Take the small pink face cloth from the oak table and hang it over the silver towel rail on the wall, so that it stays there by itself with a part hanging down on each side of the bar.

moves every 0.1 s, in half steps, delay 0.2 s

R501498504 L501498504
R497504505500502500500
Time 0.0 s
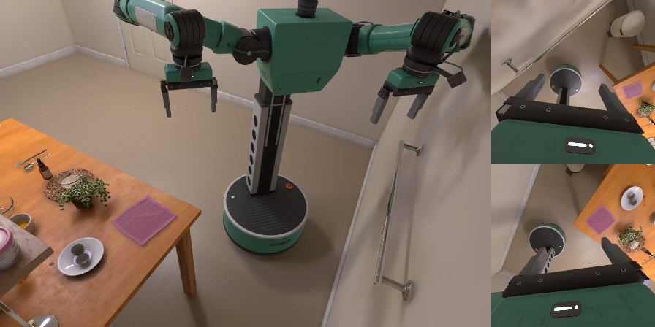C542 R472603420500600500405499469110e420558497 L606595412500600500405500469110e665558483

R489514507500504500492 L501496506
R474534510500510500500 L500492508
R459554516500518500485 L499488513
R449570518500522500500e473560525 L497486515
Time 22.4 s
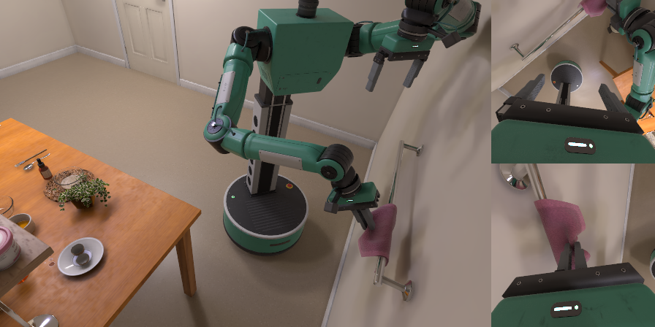C542 R595650365557577470432564535008e493632437 L602580426500600501405500469110e667550488

hold
hold
hold
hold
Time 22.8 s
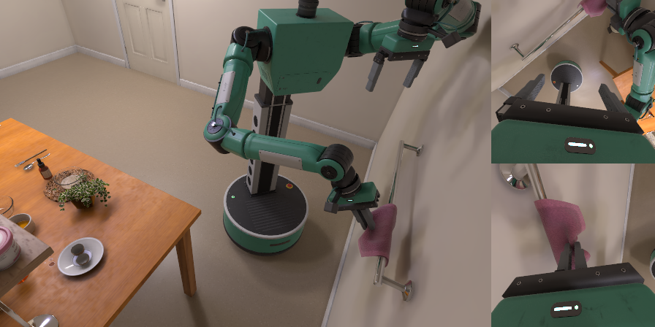C542 R595650365557577470432564535008e493632437 L602580426500600501405500469110e667550488

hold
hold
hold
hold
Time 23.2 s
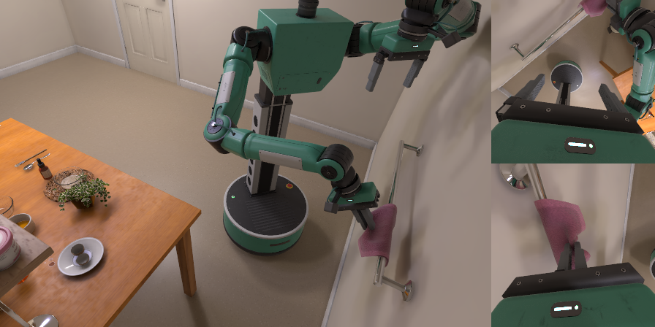C542 R595650365557577470432564535008e493632437 L602580426500600501405500469110e667550488

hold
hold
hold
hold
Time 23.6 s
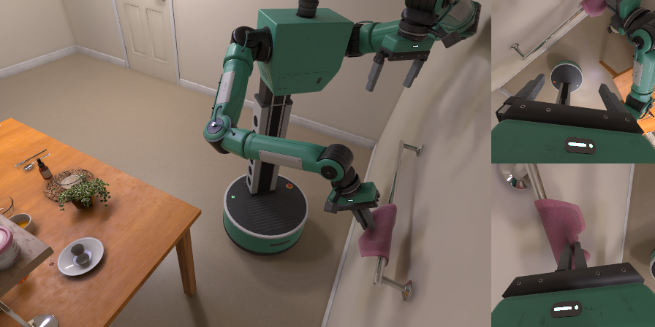C542 R595650365557577470432564535008e493632437 L602580426500600501405500469110e667550488

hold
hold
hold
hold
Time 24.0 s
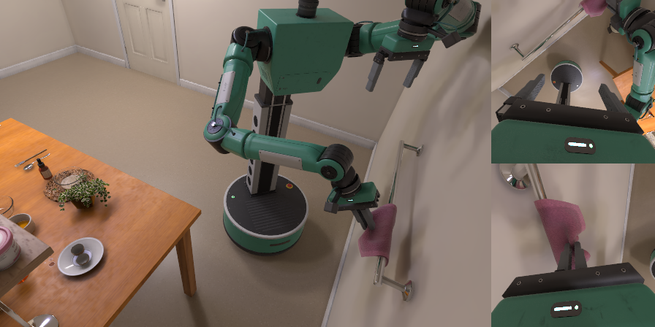C542 R595650365557577470432564535008e493632437 L602580426500600501405500469110e667550488

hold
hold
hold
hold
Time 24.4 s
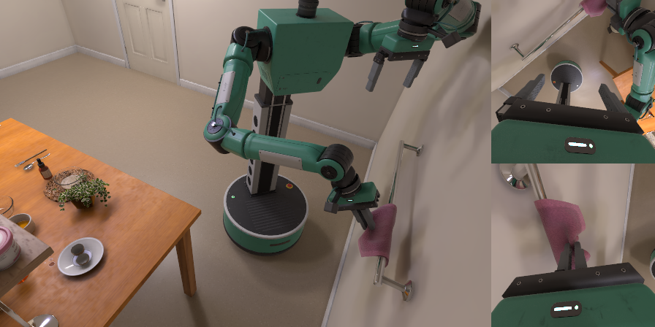C542 R595650365557577470432564535008e493632437 L602580426500600501405500469110e667550488

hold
R501498504500500500523
hold
hold
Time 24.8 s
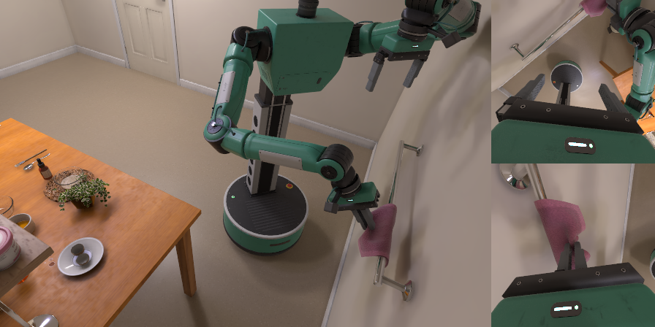C542 R595650365557577470432564535008e493632437 L602580426500600501405500469110e667550488

hold
R501496504500500500503
R495492505
R486486510500500500510e495506503
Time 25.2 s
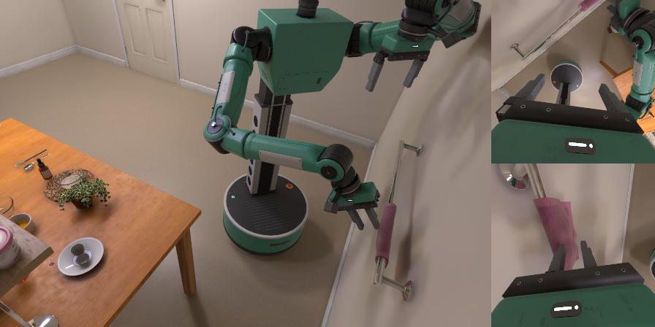C542 R595650365557577470432564535031e493632437 L602580426500600501405500469110e667550488

R471478517e479504505
R460472524500500500517
R451464528
R446462531500500500524
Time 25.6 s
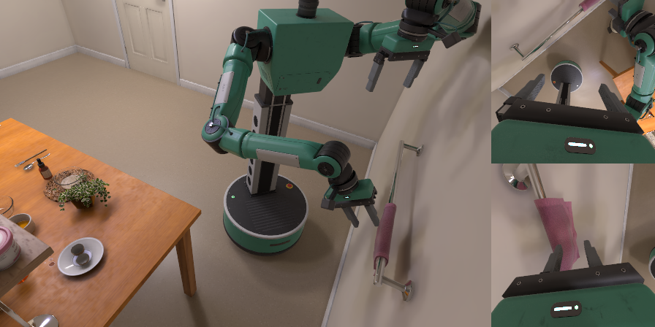C542 R592648366557577470432564535044e491633438 L602580426500600501405500469110e667551488

R440460535
R436460536500500500522
R440462535
R448466531500498500506
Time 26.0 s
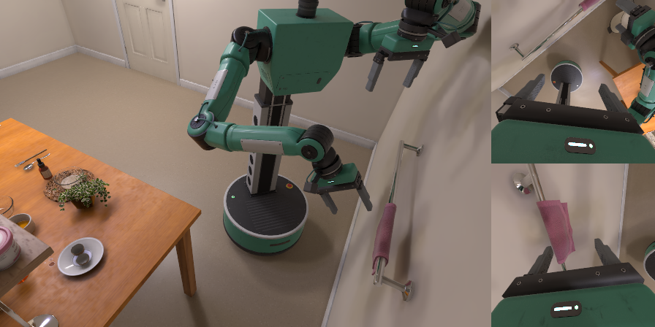C542 R581640372557577470432564535084e479631440 L602580426500600501405500469110e667551488

R460472524
R475482516
R490490511
hold
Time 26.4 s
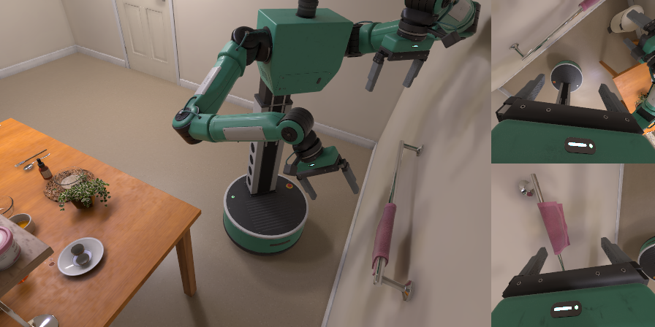C542 R569634378557576470432565535110e468628443 L602580426500600501405500469110e667551488

hold
hold
hold
hold
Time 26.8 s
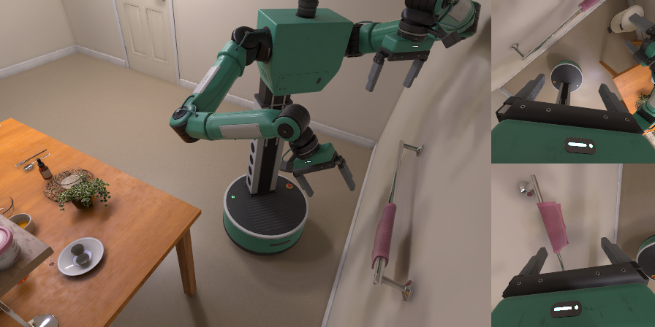C542 R568633379557577470432564535110e466628444 L602580426500600501405500469110e667551488

hold
hold
hold
hold
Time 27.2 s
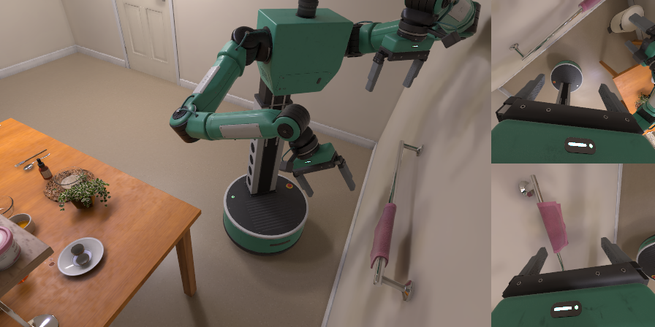C542 R568633379557577470432564535110e466628444 L602580426500600501405500469110e667551488

hold
hold
hold
hold
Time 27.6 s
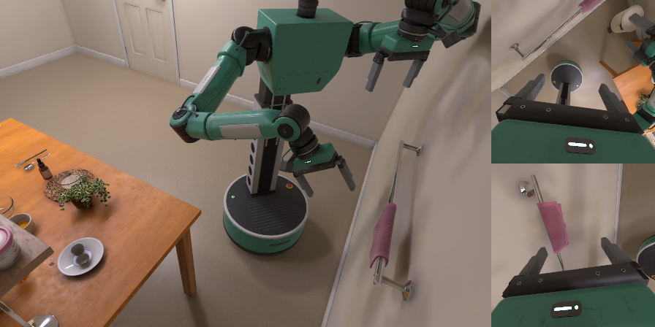C542 R568633379557577470432564535110e466628444 L602580426500600501405500469110e667551488

hold
hold
hold
hold
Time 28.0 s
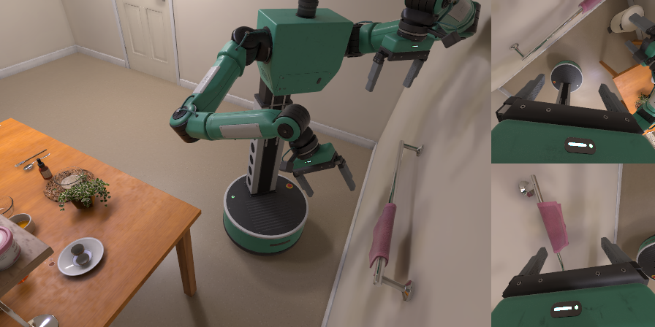C542 R568633379557577470432564535110e466628444 L602580426500600501405500469110e667551488

done
